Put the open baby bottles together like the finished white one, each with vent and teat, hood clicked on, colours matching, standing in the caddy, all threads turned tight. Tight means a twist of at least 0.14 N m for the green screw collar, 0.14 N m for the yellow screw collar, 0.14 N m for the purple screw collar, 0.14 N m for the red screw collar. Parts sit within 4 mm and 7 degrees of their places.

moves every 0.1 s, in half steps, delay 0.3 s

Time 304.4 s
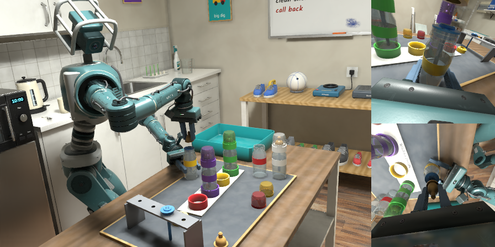C517 R495610570507599513412500547024e447564503 L497641564544520412411500455051e440612677

R500530497
R501524499
R500514500499500499515
hold
R500510500
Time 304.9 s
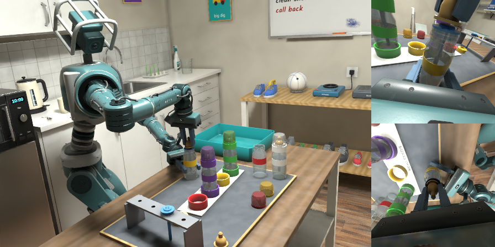C517 R495616569507599514412500547024e445563502 L497641564544520412411500455051e440612677

hold
R500498500
R499484499
R497470492500500500527
R485470468499500501500
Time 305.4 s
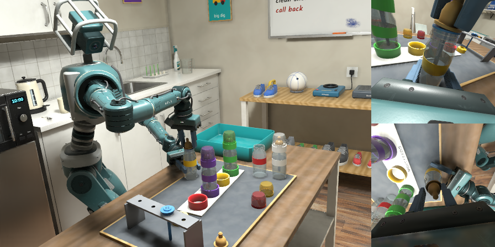C517 R494617569507599513412500547039e445564502 L497641565544520412411500455051e440612677

R470478441497500503500
R456500417496500502500e412454469
R449520404495500503500e398452476
R452530395495500503500
R459534390495498503500
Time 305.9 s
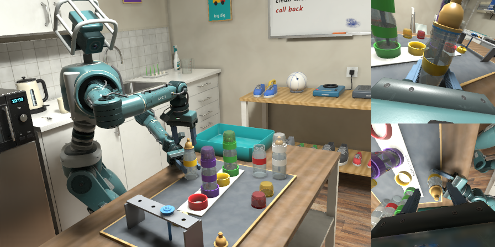C517 R488612557506599511412500547066e433556497 L497641565544520412411500455051e440612677

R470536387495500503500
R481536386495500503500
R492538383495500503500
R503536382495500503500e489500501
R514536386495500503500
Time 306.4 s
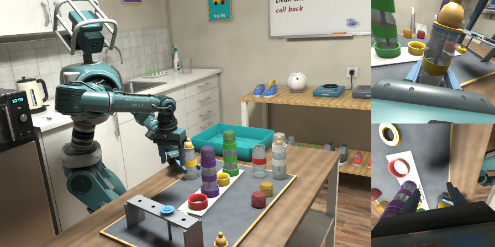C517 R479621528504600507412500547066e411545496 L497641565544520412411500455051e440612677

R521538393495500503500
R523546402495500503500
R522554415493500502500
R514550445
R509538475
